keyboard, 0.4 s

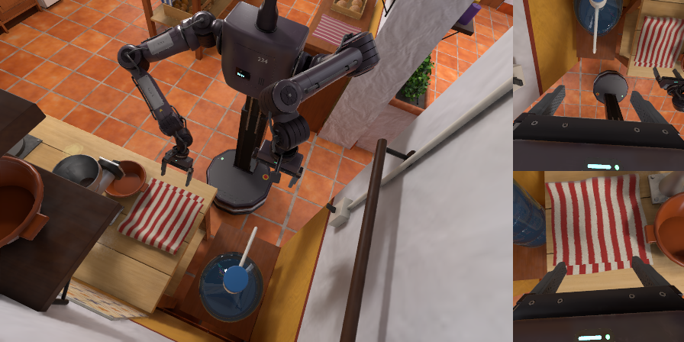R -206 1075 529, -19 87 -46, -92 1 38, 110. L 144 658 354, 0 100 0, -93 0 37, 110. Camera 1211, 13 87 48, 99 -15 0

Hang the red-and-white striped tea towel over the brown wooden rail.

R> a5 f35 s13 x29
